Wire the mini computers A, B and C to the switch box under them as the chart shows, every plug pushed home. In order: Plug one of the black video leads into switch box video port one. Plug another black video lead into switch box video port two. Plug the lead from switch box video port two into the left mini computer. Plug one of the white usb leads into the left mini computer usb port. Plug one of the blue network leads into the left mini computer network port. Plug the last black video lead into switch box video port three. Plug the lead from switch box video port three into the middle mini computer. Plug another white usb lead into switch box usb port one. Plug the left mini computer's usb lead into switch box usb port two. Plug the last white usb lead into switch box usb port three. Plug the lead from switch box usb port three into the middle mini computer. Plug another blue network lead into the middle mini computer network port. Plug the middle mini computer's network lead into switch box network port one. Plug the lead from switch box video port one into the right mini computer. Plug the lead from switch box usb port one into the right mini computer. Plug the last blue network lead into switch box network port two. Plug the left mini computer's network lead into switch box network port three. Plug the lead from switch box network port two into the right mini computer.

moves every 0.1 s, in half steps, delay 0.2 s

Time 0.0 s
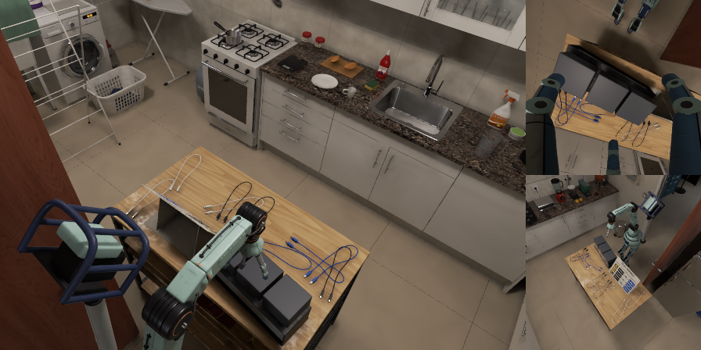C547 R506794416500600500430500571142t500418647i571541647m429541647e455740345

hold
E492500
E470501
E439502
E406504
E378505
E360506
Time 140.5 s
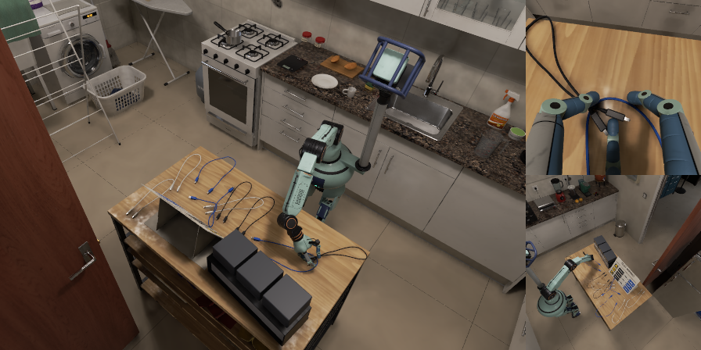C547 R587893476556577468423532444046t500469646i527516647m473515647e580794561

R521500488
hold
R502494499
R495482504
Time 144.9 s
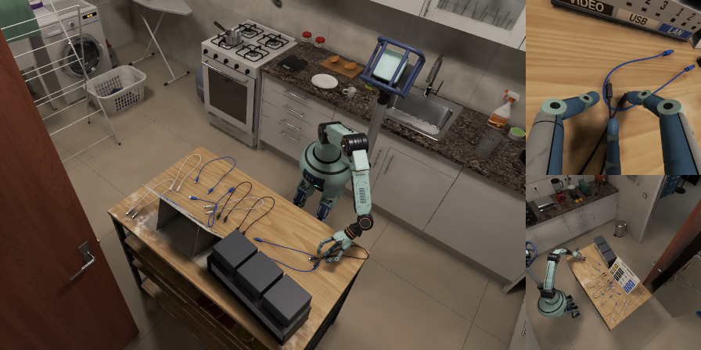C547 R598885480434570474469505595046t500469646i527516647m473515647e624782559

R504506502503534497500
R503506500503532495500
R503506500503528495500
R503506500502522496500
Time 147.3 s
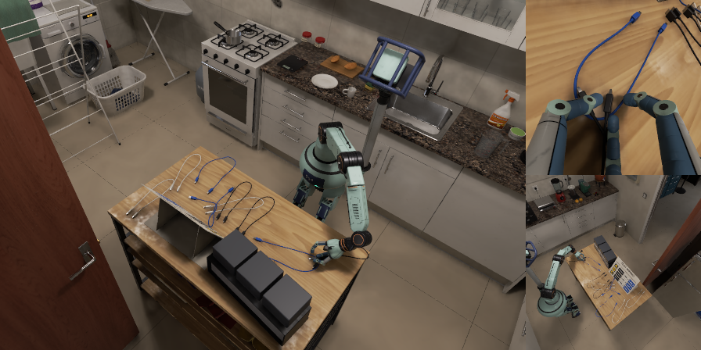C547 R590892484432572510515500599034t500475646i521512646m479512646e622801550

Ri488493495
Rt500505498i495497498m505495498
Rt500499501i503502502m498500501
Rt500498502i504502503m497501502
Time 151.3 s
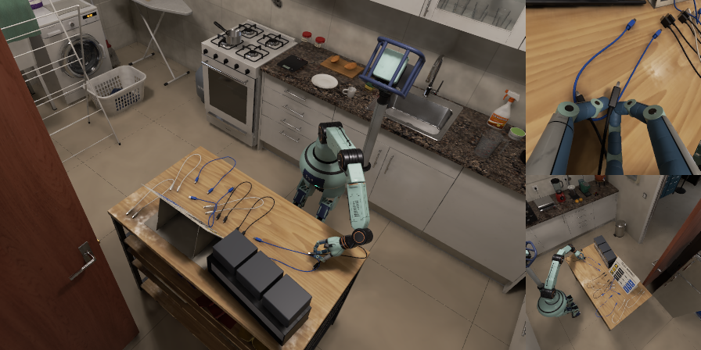C547 R590886484432572510515500599005t500486645i504507642m495506643e622797552

R501448502493500498500
R501438502492500499500
R500426500489498499500i488489491
R500412500487498497500
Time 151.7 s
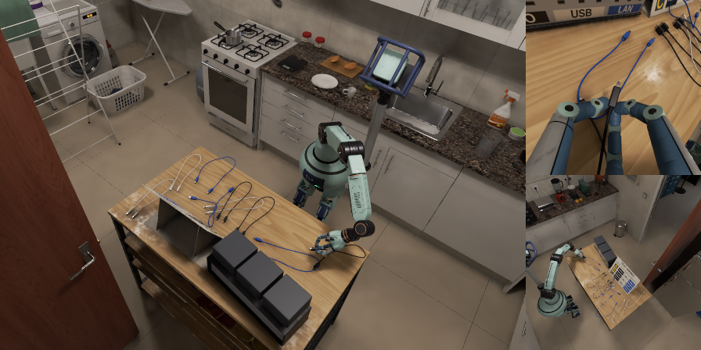C547 R590875484432573506514506599004t500485645i505507642m495506643e621789555

R500404503486498496500
R500400503483496495500
R500398503482494494500
R500396503479494494500
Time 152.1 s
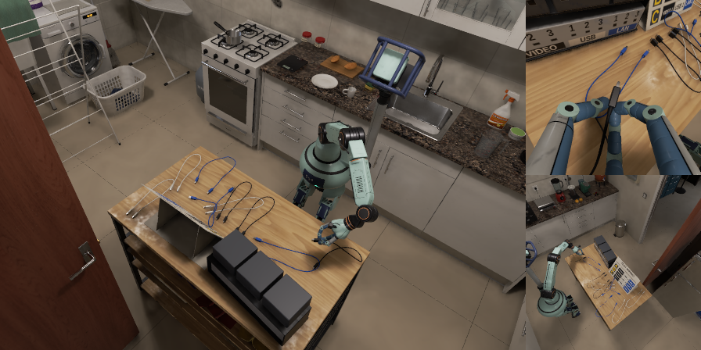C547 R590858484434575498513514598004t500485645i504507643m495506643e620775563

R500394503478494495500
R500398503477492493500
R500398503475492492500t500516492
R500400503474490490500
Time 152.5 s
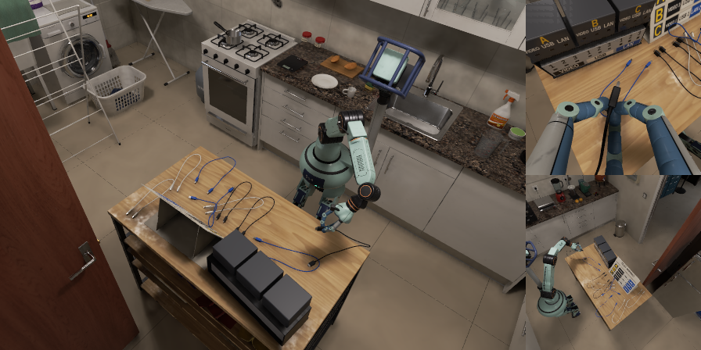C547 R590833484438576481509531595004t500485645i504507643m495506644e618761576

R500400503472488492500
R501402504472488492500
R501406504471488493500
R500408503470486491500
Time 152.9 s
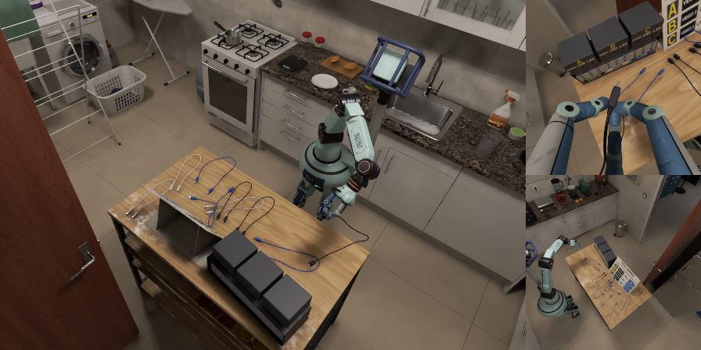C547 R590811484445574461504549587004t500486646i504507643m495506644e615750591

R500408503470484491500
R501410504468484493500
R503414503467484494500
R503418503468482495500
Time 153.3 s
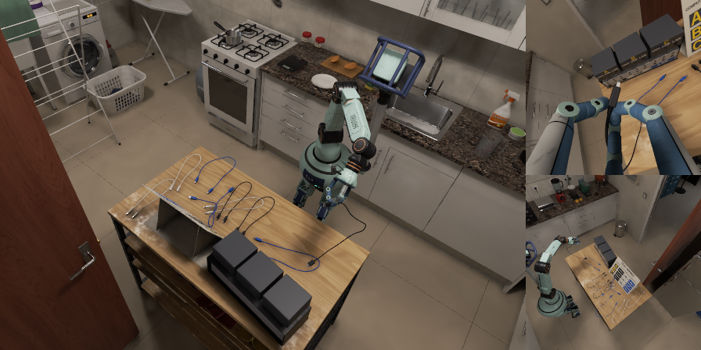C547 R590791484455566440499567574004t500486646i504507643m495506644e612743606

R503422503468482495500
R503426503468482495500
R503430503469482497500
R504432502469482497500
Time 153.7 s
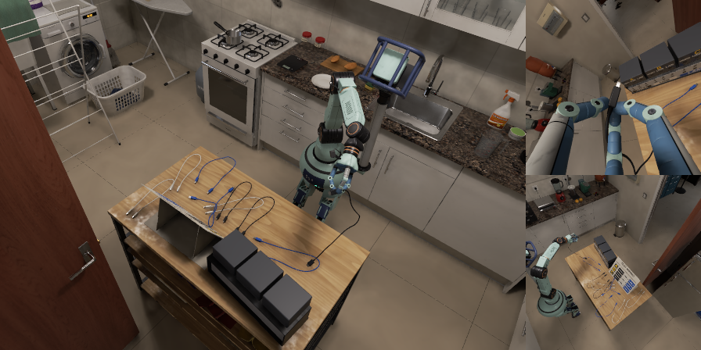C547 R591773483467550420494583555004t500486646i504507643m495506644e610739619

R506434501469482497500
R504438502467480498500
R504440502467480498500
R504446499470482498500t500518490i485487488m517488486
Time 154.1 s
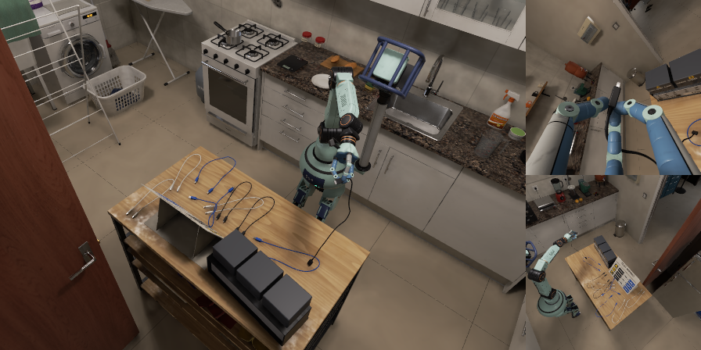C547 R593758483480531407490594533004t500486646i504507643m495506644e610737628

R506450498472484500500t500516492i488489491m514489489
R509454498472480500500
R510452500472478500500t500517491i487488489m516488488
R513454500472480500500t500519489i484486486m518487485
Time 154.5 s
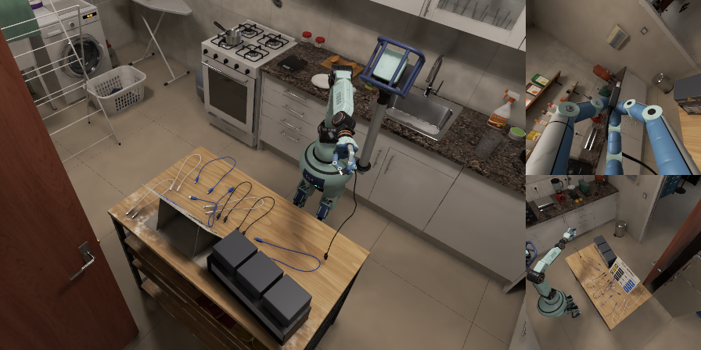C547 R594746483493509401488599510004t500486646i504507643m495506644e610737631

R516460497472480500500t500522487i482485484m521485482
R519464495474482500500t500523487i480484483m522485481
R522468495479484499500i481484483
R519474498482484500500
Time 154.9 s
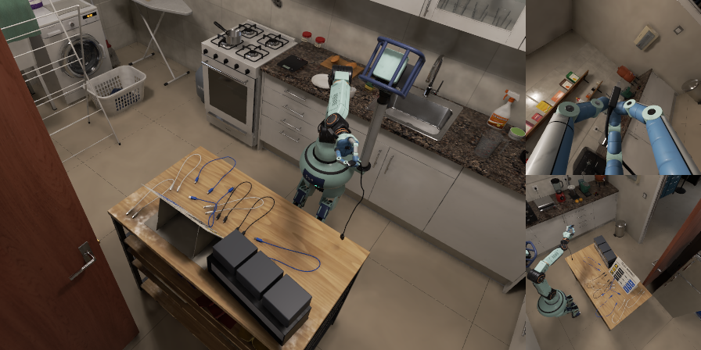C547 R598736482508489401488599488004t500486645i504507643m495506644e610737630

R513480497483486501500
R510482497486490501500i481484483
R512486498487490500500t500516491i487487489m516488488
R514490499490490500500t500515492i488488491m515489489
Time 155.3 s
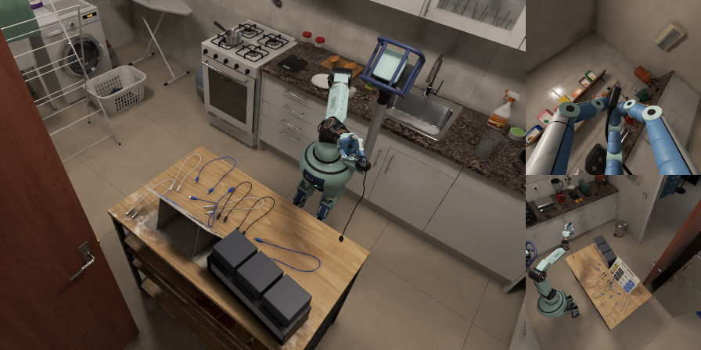C547 R602730481518476405490596474004t500486645i504507643m495506644e609738627

R516492497494494499500
R513496497497496500500t500516492i488488490
R506498498
hold
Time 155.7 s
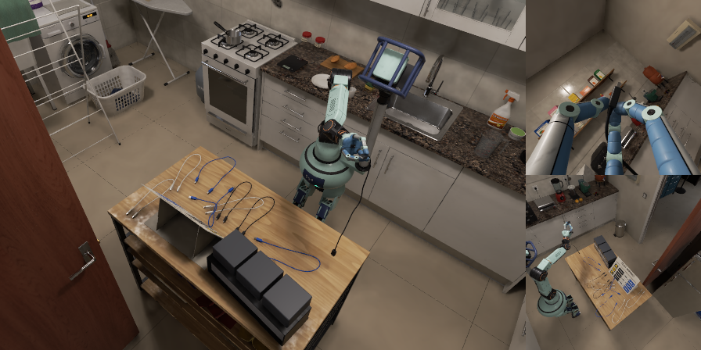C547 R605727481523470407492594467004t500486646i504507643m494506644e608738624

R500500500
hold
hold
hold
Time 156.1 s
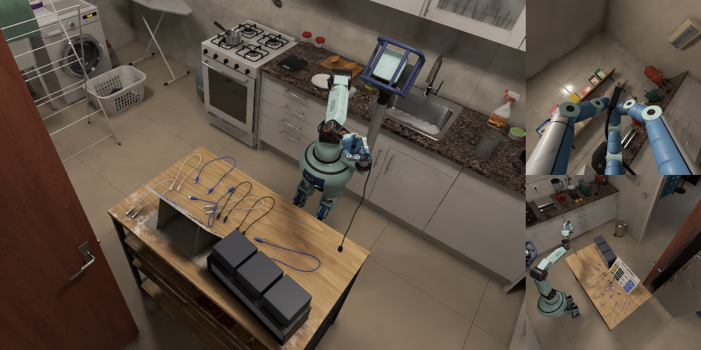C547 R606727481524470408492594467004t500486646i504507643m495506644e608738624

hold
hold
hold
hold
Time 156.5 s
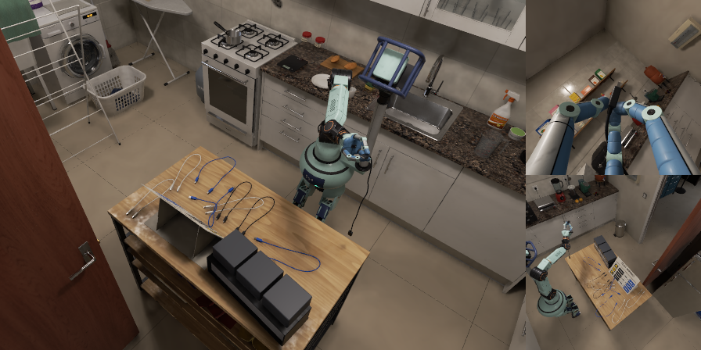C547 R606727481524470408492594467004t500486646i504507643m495506644e608738624

hold
hold
hold
hold
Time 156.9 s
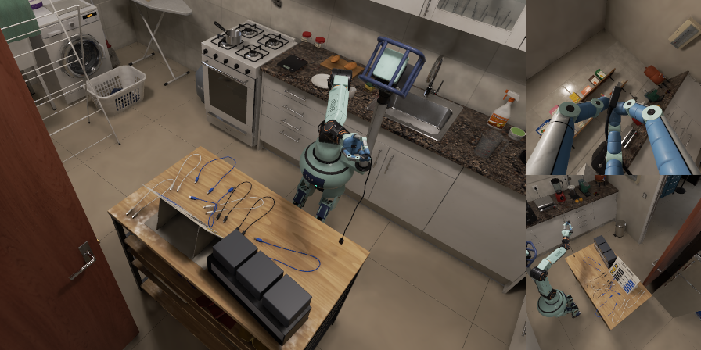C547 R606727481524470408492594467004t500486646i504507643m495506644e608738624

hold
hold
hold
hold
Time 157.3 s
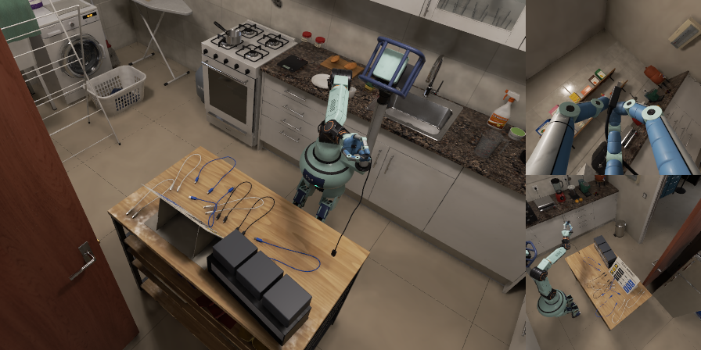C547 R606727481524470408492594467004t500486646i504507643m494506644e608738624

hold
hold
hold
hold
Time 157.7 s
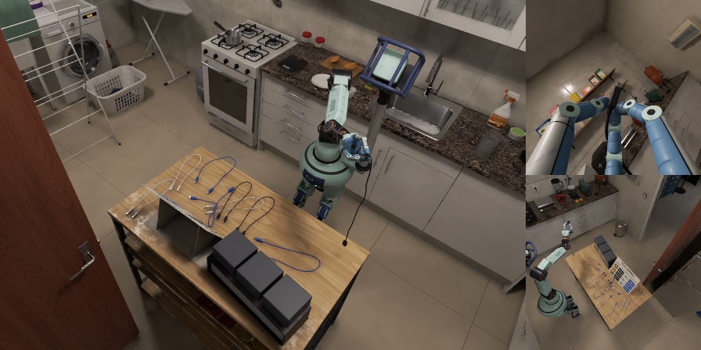C547 R606727481524470408492594467004t500486646i504507643m495506644e608738624

hold
hold
hold
hold
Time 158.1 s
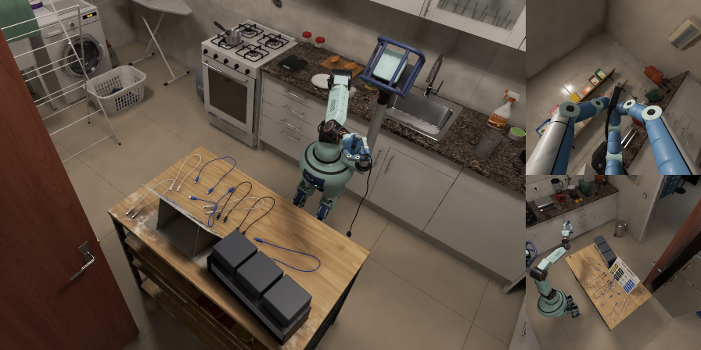C547 R606727481524470408492594467004t500486646i504507643m495506644e608738624

hold
hold
hold
hold
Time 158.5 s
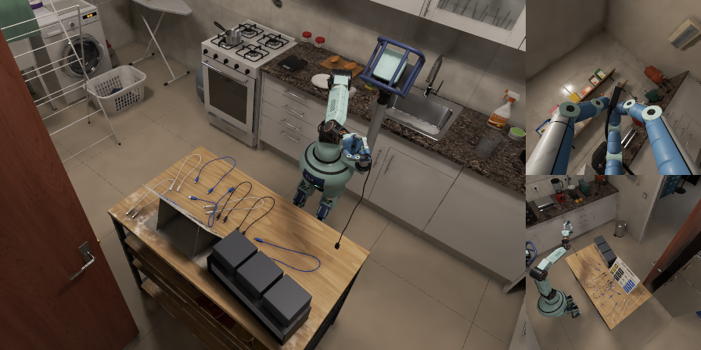C547 R606727481524470408492594467004t500486646i504507643m495506644e608738624

hold
hold
hold
hold
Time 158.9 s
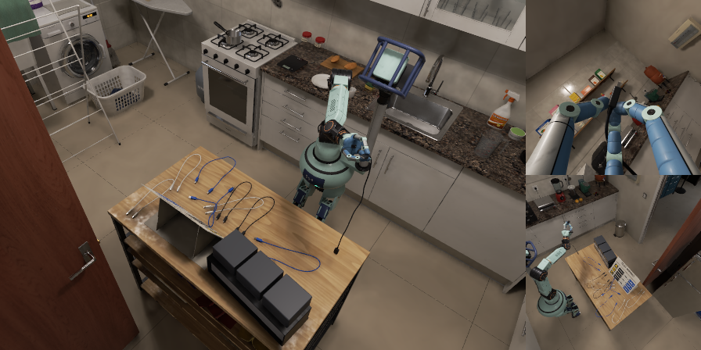C547 R606727481524470408492594467004t500486646i504507643m494506644e608738624

hold
hold
hold
hold
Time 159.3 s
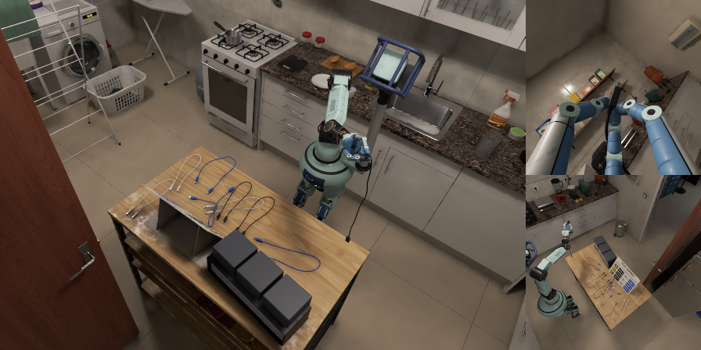C547 R606727481524470408492594467004t500486646i504507643m495506644e608738624

hold
hold
hold
hold
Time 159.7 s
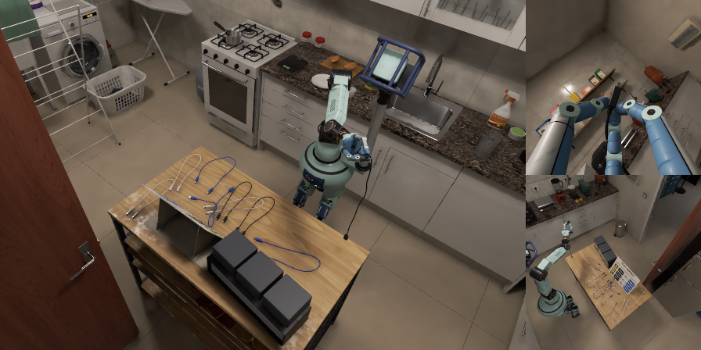C547 R606727481524470408492594467004t500486646i504507643m495506644e608738624

hold
hold
hold
hold
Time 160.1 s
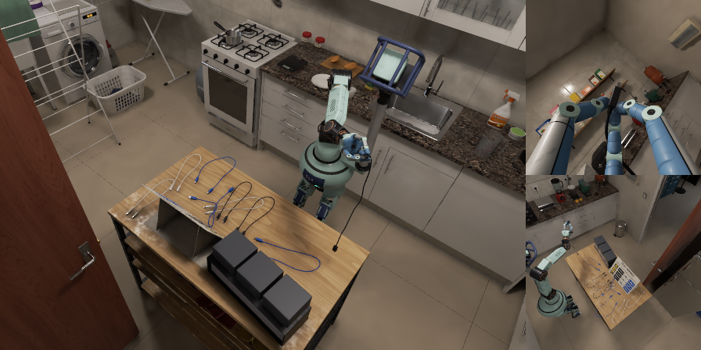C547 R606727481524470408492594467004t500486646i504507643m494506644e608738624

hold
hold
hold
hold
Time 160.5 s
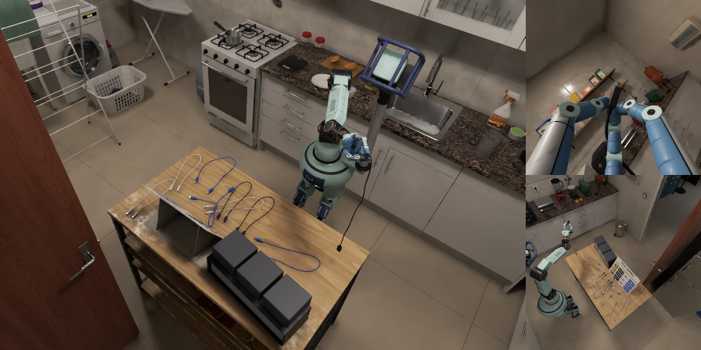C547 R606727481524470408492594467004t500486646i504507643m495506644e608738624

hold
hold
hold
hold
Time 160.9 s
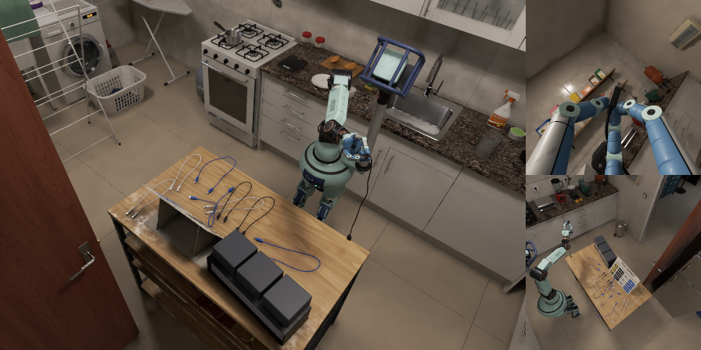C547 R606727481524470408492594467004t500486646i504507643m495506644e608738624

hold
hold
hold
R490500513503498497500
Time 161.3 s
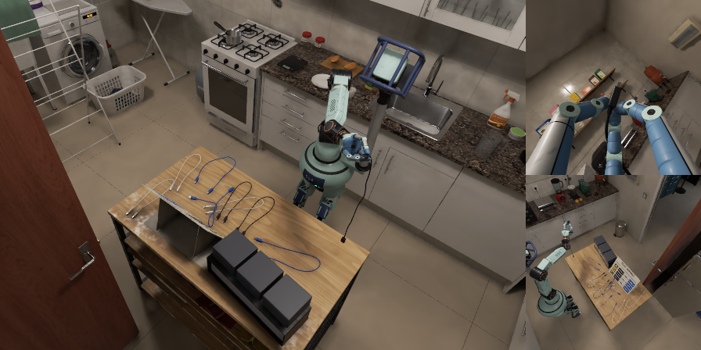C547 R606727481524470408492594467004t500486646i504507643m494506644e608738624

R480500526506494495500
R472500536509494495500
R469504538512492496500
R472506538512492496500
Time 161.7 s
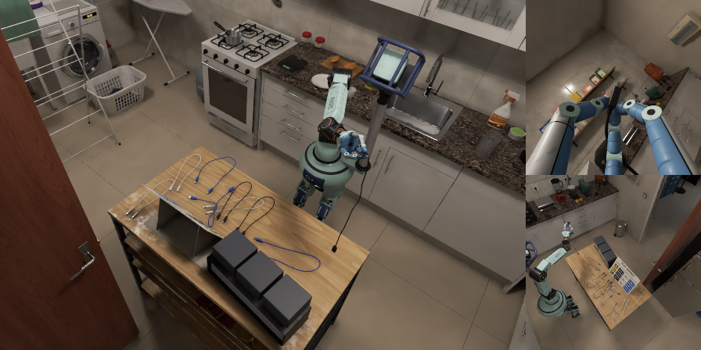C547 R603727484526472408495595470004t500486646i504507643m495505644e609738626

R469506538511492494500t500519490i485487488m517488487
R461508550512490493500t500521488i483485485m520487484
R450514562516488492500i484486486m518487485
R443520570519488492500t500521488i483485485m520487484
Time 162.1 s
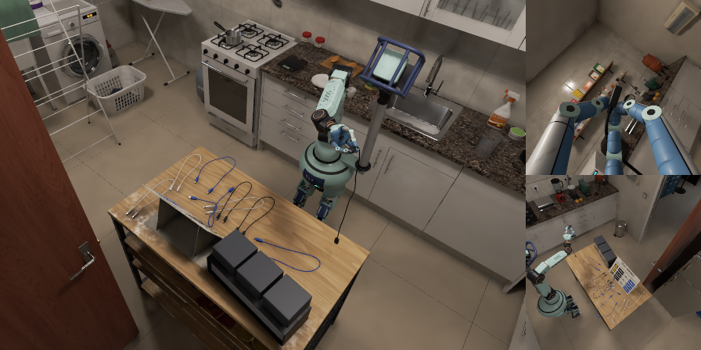C547 R596729493530478407501597477003t500486646i503507643m495505644e610737631

R443524572521486491500t500523486i481484483m522485481
R445530568520486489500
R446534567518486490500
R447542564518486490500
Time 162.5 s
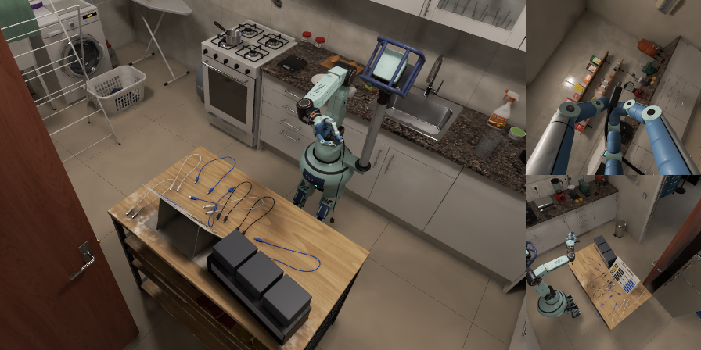C547 R584733509538488408509599491003t500486646i503507643m496504643e613737635

R451546560516488492500
R469552541513490494500
R490556519511490494500
R498560507509492495500
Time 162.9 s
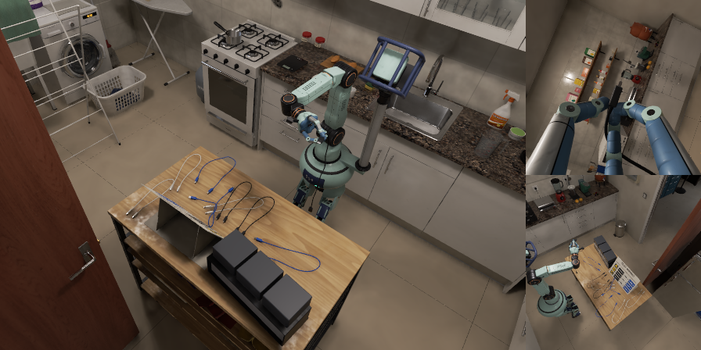C547 R573743522545496411517599504003t500486646i503507643m495504644e613737633

R501560504507494496500
R502566506507494496500t500518490i487487489m516489487
R506568501507494496500t500517492i489488491m515490489
R523568481t500517491
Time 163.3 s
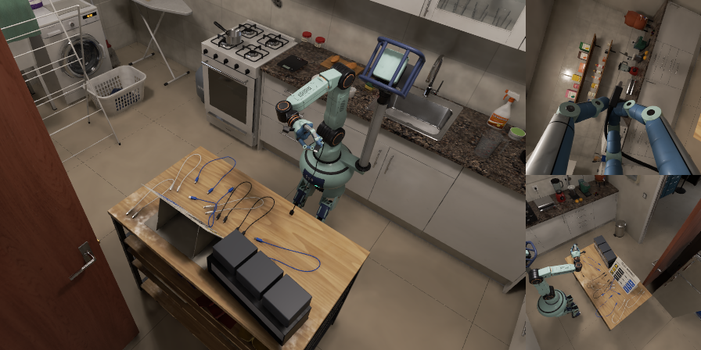C547 R573756525550500413520597511003t500486646i503507643m495504644e610737631

R544566462i488488490
R552568453
R552568453t500520489i485486488m519488486
R550570451t500522487i483485485m521487483
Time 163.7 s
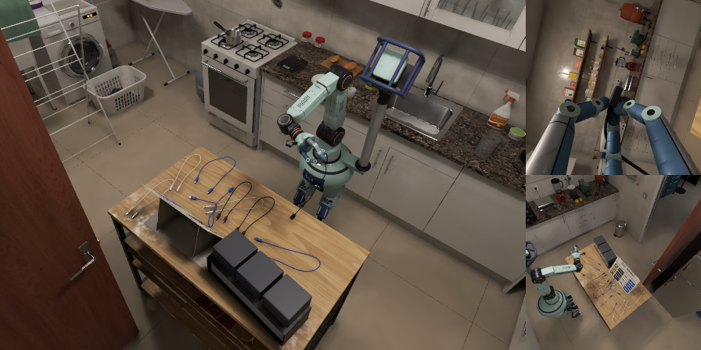C547 R580771519552502414521597514003t500486646i503507643m495504644e607738629

R549568452t500524485i481483482m523485480
R549568452
R550568451
R549568452499502498500m523486480
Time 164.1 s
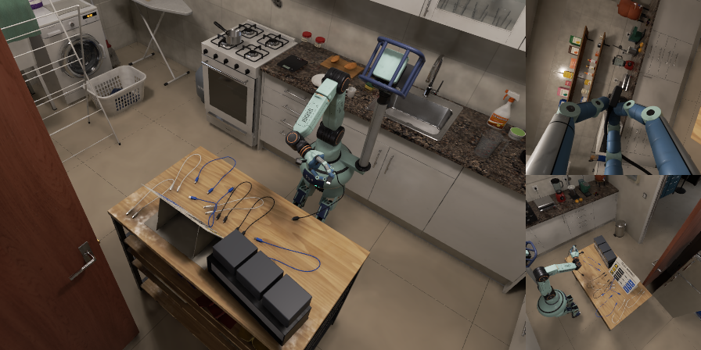C547 R591786509552502415520597515003t500486646i503507643m495504644e604739623

R548568451
R548568451
R546568449t500524486
R544568449500502500500
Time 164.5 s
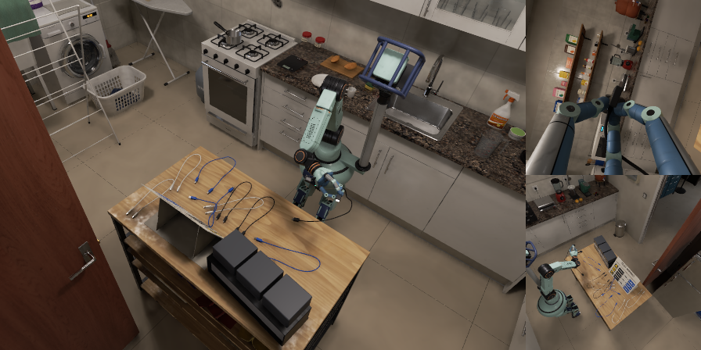C547 R602802498551501414521597514003t500486646i502507643m495504644e599742612

R544568446500504500500
R540568444500506500500
R536570442500506500500
R526568443500506500500
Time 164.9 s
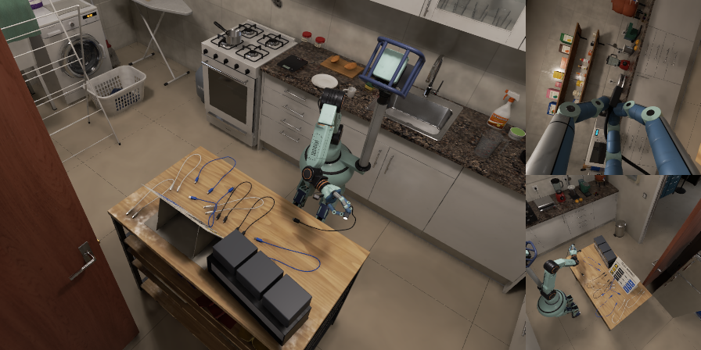C547 R612817487550501413521597514003t500486646i502507642m495504644e597749598

R518568444500508500500
R510570443500510500500
R500570443500510500500
R493568444500512500500i482483483
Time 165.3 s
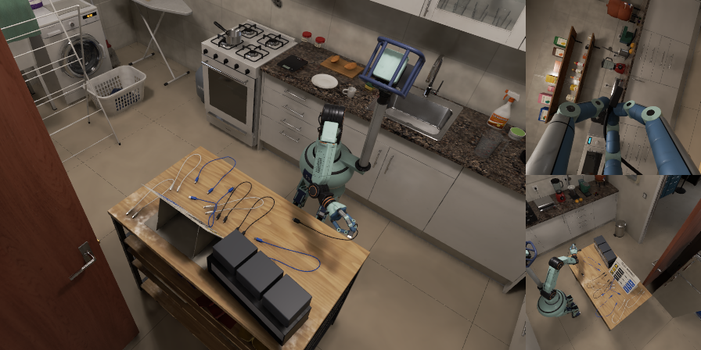C547 R618832474546502411522597513003t500486646i501507642m495504644e598759582

R484568446500514500500
R476568445502514499500
R467566444502514499500
R459568446500514500500
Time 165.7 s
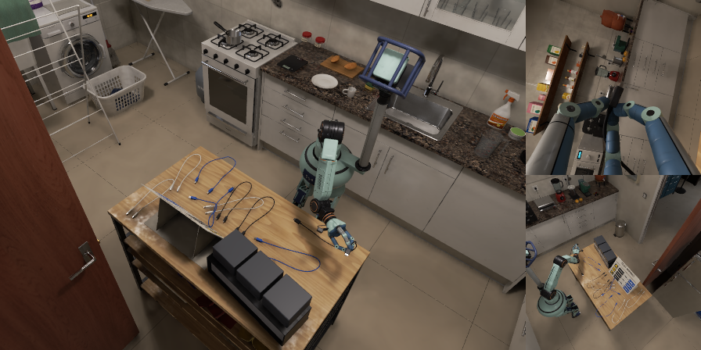C547 R615847462538502408522597511003t500486646i502507642m494503644e598771569

R451566450500514500500
R445566452500514500500
R442562454500512500500
R439560454500510500500
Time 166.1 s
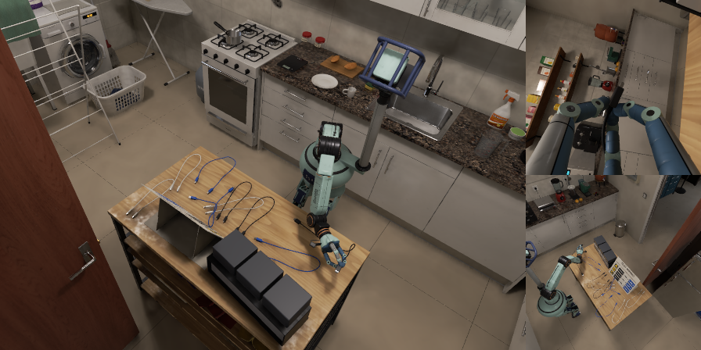C547 R606862450530502404524597510003t500486646i501507642m493503644e595786559

R441558453500510500500
R440550456500508500500
R443544459500506500500
R454536465500506500500
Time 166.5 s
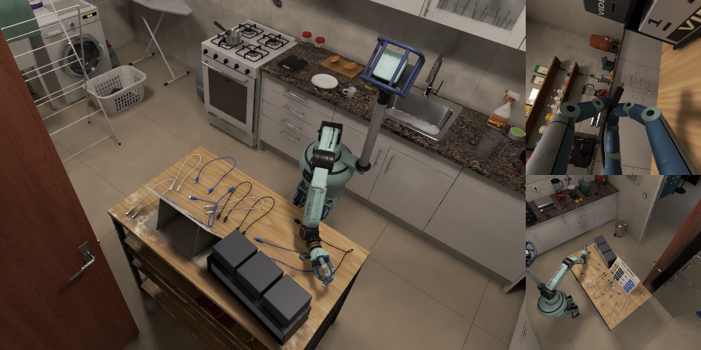C547 R594875440523502403524597508003t500486646i501507642m493502644e591803553

R462532472500506500500
R467526475
R468522477
R471516477
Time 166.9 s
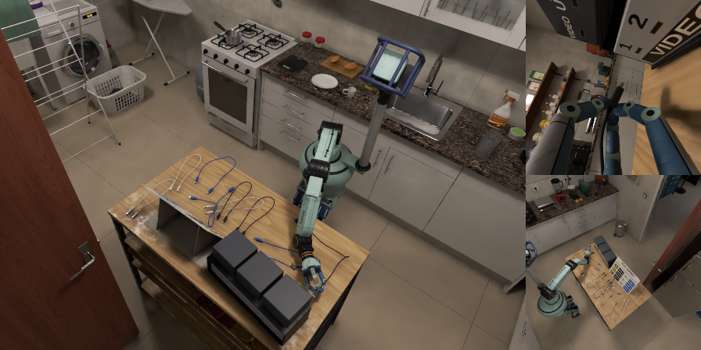C547 R585883433520502402524597507003t500486646i501507642m493502644e588817551

R474512480t500519490i488486489m519490486
R484506490t500517491i489487491m517491488
R495502497
hold
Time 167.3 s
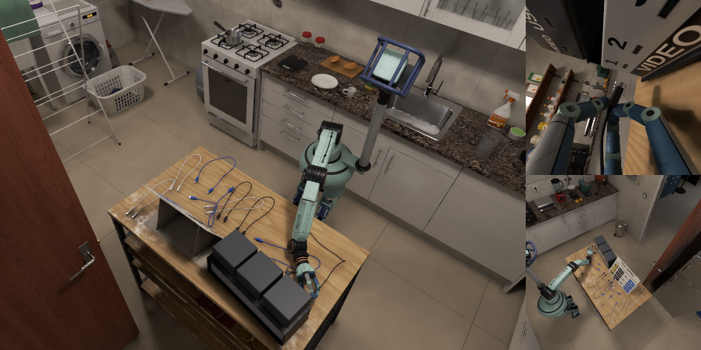C547 R579887428520502402524597507003t500486646i501507642m494503644e585826551

hold
hold
hold
Rm517491488
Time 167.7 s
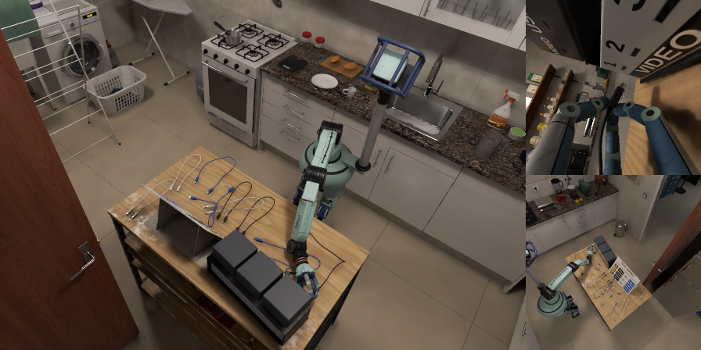C547 R579887428519502402524597507004t500485646i501507642m493503645e585827551

hold
R496500498498500507500
R492504494494500515500
R487506490492500522500
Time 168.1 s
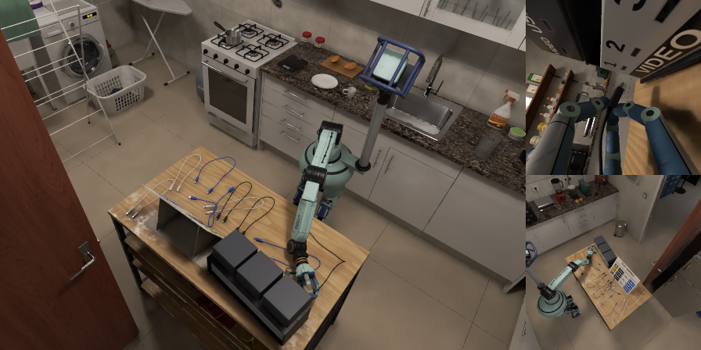C547 R579887428519502402524597507004t500485646i501507642m493503645e585827551

R487506490491500523500
R487504490493500516500
R487504490
R488500492
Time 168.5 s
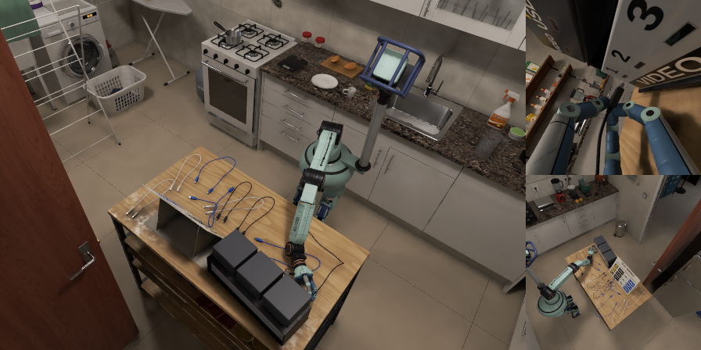C547 R577887426520499402510599502004t500485646i501507642m493502645e584832551

R492502494
R495500494
R495500494
R495500497
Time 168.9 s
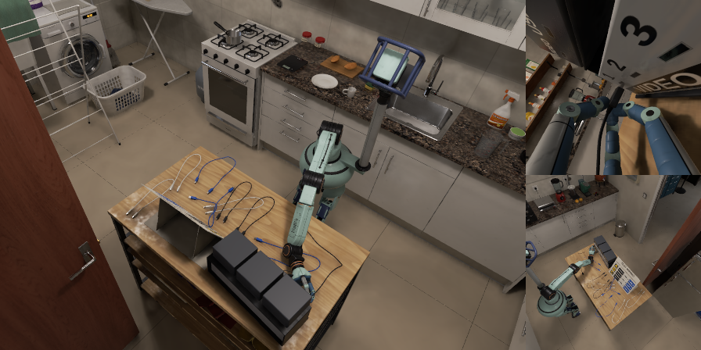C547 R574888424520499402508600500004t500485646i501507642m493502645e584837552

Rt500519490i489487490m519490486
Rt500521488i486485487m522489483
Rt500524486i484484484m524487480
Rt500525485i483483483m526487479
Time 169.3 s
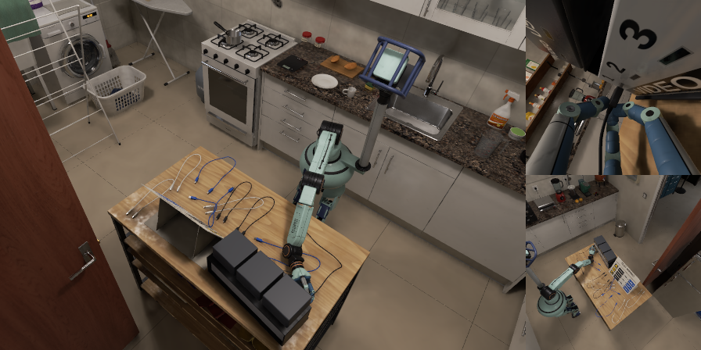C547 R574888423520499402508600500004t500486646i501507642m493502645e584838552

R495502497
R492502494
R491502492501502502500
R488502492
